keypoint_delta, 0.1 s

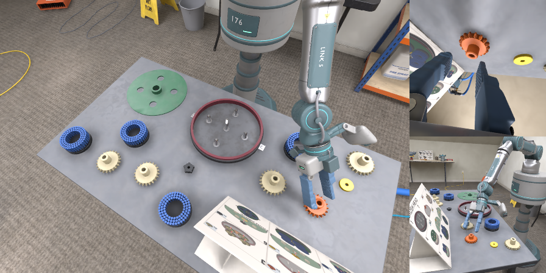R 319 627 171, 31 74 -59, 88 1 48, 51. Base. Camera 694, -4 86 51, 100 5 0

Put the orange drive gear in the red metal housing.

R504521492500499499500499499
